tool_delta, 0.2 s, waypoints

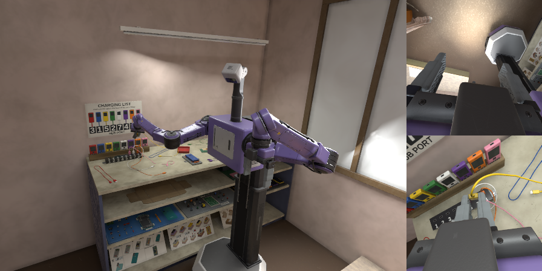R -467 547 1702, -27 69 67, 96 15 23, 15. L 209 403 793, 0 100 0, -51 0 86, 94. Base. Camera 753, 1 30 95, 100 -4 0

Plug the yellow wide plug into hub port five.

R429457553509490473485 L500500500 B500500500
